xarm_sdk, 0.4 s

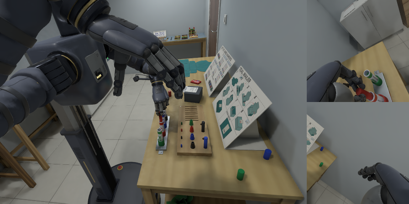R 410 -380 519, 0 0 -100, 100 0 0, 96, tips 15 -12 123, 21 106 124, 4 106 125, -13 107 122, -28 104 102. L 358 30 173, 1 -1 -100, -23 97 -1, 8, tips 15 -35 124, 24 -56 126, 6 -60 125, -10 -43 56, -22 -42 51. Base. Camera 475 -653 657, -17 84 -52, 98 12 -13
right.set_servo_cartesian([409.9, -380.1, 518.9, -180.0, 0.0, 90.0])
right.set_gripper_position(850)
right.move_thumb(15.0, -12.0, 123.1)
right.move_index(21.1, 105.6, 124.2)
right.move_middle(4.0, 106.3, 125.3)
right.move_ring(-12.5, 106.7, 121.6)
right.move_little(-28.2, 104.4, 102.2)
left.set_servo_cartesian([357.7, 29.7, 172.7, -179.3, 0.6, -166.7])
left.set_gripper_position(74)
left.move_thumb(15.1, -34.7, 124.3)
left.move_index(24.0, -56.2, 125.8)
left.move_middle(6.2, -59.9, 125.3)
left.move_ring(-10.1, -43.0, 55.9)
left.move_little(-22.0, -41.9, 50.5)
base.move(0.0, 0.0, 0.0)

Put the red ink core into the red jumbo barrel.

left.set_servo_cartesian([357.8, 29.4, 134.3, -179.3, 0.6, -166.7])
left.set_gripper_position(0)
left.move_thumb(15.5, -38.4, 123.9)
left.move_index(23.2, -53.7, 125.3)
left.move_middle(6.3, -57.3, 124.8)
left.move_ring(-10.2, -43.2, 55.8)
left.move_little(-21.5, -41.5, 50.8)
base.move(-0.1, 0.0, 0.0)
